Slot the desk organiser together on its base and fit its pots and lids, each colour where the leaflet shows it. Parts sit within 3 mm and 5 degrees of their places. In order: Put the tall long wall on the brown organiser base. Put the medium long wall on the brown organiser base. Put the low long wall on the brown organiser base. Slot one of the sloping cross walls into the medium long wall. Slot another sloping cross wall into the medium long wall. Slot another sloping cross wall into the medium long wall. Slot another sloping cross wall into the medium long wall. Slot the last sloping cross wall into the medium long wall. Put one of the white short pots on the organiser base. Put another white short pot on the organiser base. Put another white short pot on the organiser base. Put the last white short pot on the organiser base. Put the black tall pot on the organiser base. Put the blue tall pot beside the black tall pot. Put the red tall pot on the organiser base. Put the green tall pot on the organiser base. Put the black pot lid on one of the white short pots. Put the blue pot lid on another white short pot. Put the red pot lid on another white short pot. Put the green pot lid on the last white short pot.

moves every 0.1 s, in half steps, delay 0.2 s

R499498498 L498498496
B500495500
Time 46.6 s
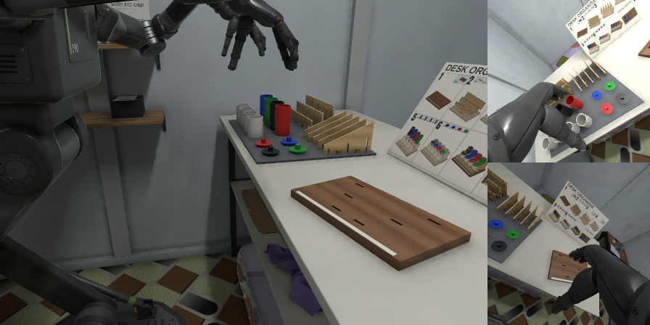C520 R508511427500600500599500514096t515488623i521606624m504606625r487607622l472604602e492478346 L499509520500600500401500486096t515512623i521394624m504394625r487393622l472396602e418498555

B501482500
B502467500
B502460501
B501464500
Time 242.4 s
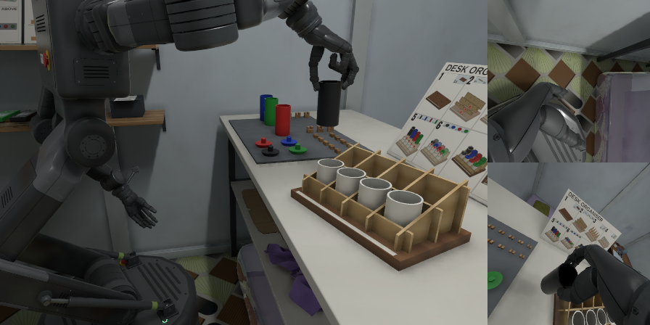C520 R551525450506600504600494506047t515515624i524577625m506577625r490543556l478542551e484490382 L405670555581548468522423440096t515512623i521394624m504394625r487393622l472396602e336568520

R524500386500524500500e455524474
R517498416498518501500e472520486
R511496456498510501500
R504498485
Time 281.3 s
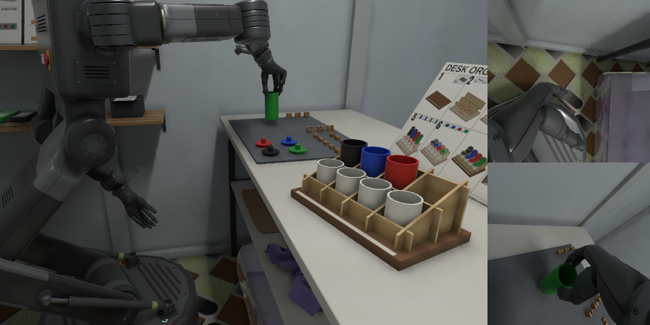C520 R526549580505600505566493575047t515514624i524577625m506576625r490543556l478542551e504490481 L405670555581548468522423440096t515512623i521394624m504394625r487393622l472396602e337568520

R531476379501518502500
R534476364501520502500e527476378
R534476364499518503500e516474379
R533474367498518501500
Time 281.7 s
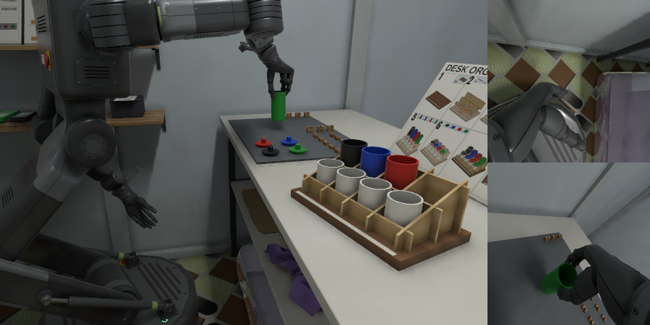C520 R532546558505600506574492567047t515514624i524577626m506576625r490543556l478542551e510486464 L406670555581548468522423440096t515512623i521394624m504394625r487393622l472396602e337568519

R534474364498520501500
R534476364499520503500
R534476366501518502500e481492384
R534476366500518500500
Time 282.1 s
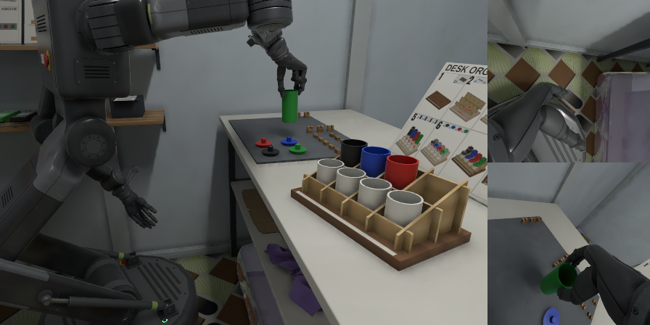C520 R539541531506600505582492556047t515514624i524577626m506576625r490543556l478542551e512482439 L405670555581548468522423440096t515512623i521394624m504394625r487393622l472396602e337568520

R534476366498520501500
R533476369498520501500
R533476369499518503500
R535476368499518503500
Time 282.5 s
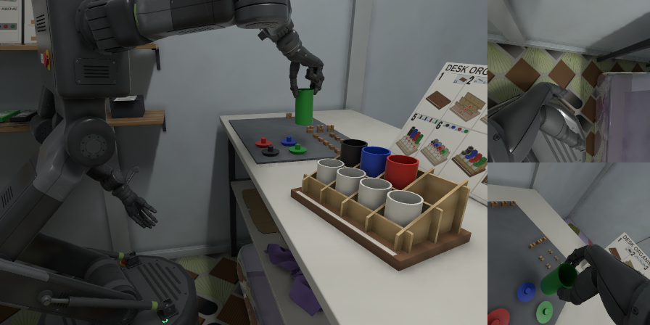C520 R546536503506600505589492545047t515514624i524577626m506576625r490543556l478542551e506482415 L405670555581548468522423440096t515512623i521394624m504394625r487393622l472396602e337568520

R535474368500520500500
R532476372500520500500
R532476372498520501500
R535476368498520501500
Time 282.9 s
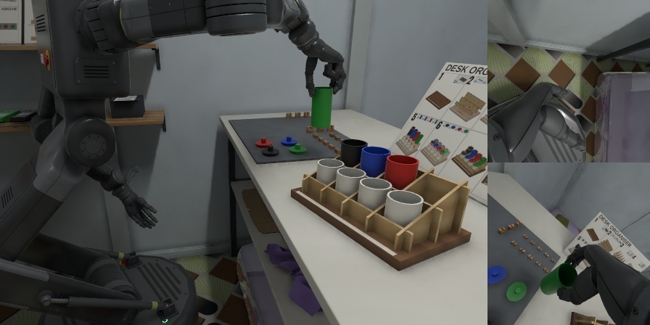C520 R553532475506600504594493532047t515514624i524577626m506576625r490543556l478542551e496486395 L405670555581548468522423440096t515512623i521394624m504394625r487393622l472396602e337568520

R535474368500520500500
R534476371500518500500
R535476368498518501500e454522466
R536476370498520501500e463522475
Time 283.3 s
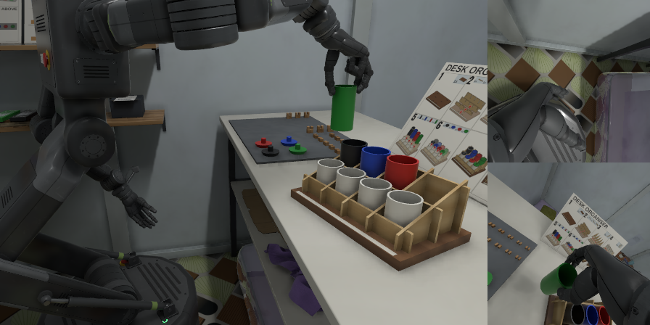C520 R560527448506600504598493519047t515514624i524577626m506576625r490543556l478542551e484490382 L405670555581548468522423440096t515512623i521394624m504394625r487393622l472396602e337568520

R535476368500520500500e469518481
R534474371500520500500e474512485
R533474369500520500500e486508493
R534474371500520500500e494506496
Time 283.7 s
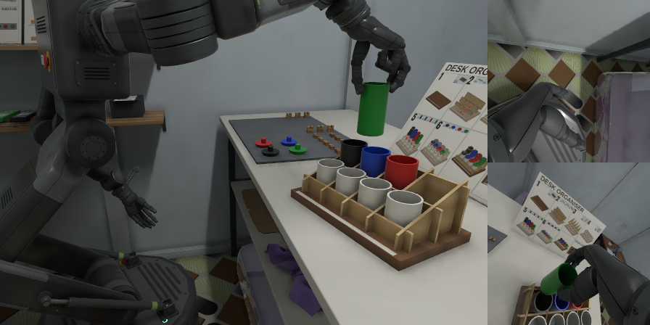C520 R567522420506600503600493505047t515514624i524577626m506576625r490543556l478542551e476494376 L405670555581548468522423440096t515512623i521394624m504394625r487393622l472396602e336568519

R536478370498520501500
R535486373498518501500
R531500383498516501500
R520528423499512498500
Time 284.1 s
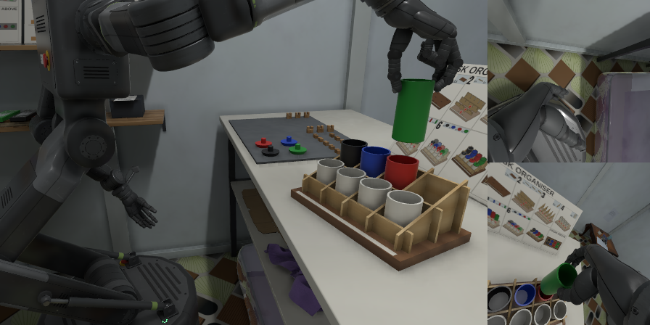C520 R574518392506600503599494492047t515514624i524577626m506576625r490543556l478542551e475495375 L405670555581548468522423440096t515512623i521394624m504394625r487393622l472396602e337568520

R510550469
R503542497497502499500t502516498m500493499
R500516504
hold
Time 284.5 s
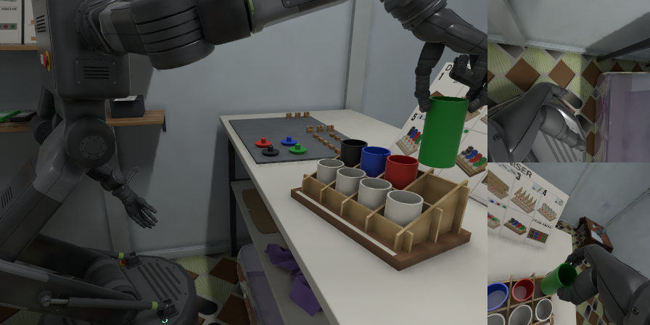C520 R578525378506600503599494485047t515514624i524577626m506576625r490543556l478542551e475495375 L405670555581548468522423440096t515512623i521394624m504394625r487393622l472396602e337568520

hold
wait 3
R501498506
hold
hold
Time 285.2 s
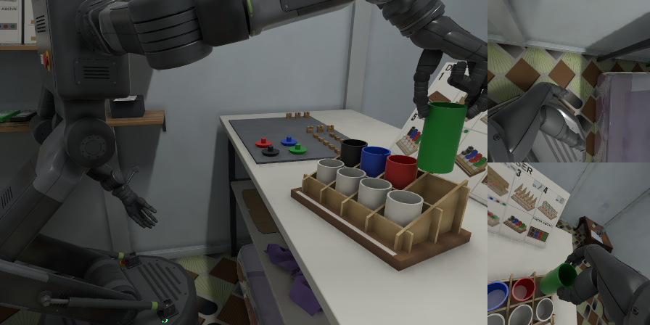C520 R578526379506600502599494485047t515514624i524577626m506576626r490543556l478542551e474495375 L405670555581548468522423440096t515512623i521394624m504394625r487393622l472396602e337568520

hold
R501510506497500499500
R501526506496500500500
R500538504
